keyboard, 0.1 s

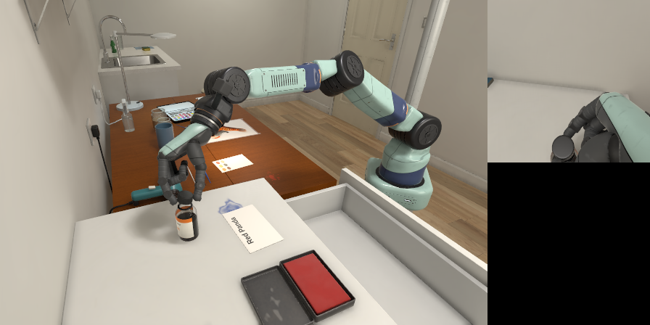R -111 312 433, 15 82 -56, -97 0 -26, 15, tips 16 26 125, 16 68 126, 6 44 67, -10 41 60, -22 40 54. Camera 1357, 0 49 87, 100 1 0

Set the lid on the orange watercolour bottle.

> r1 z6
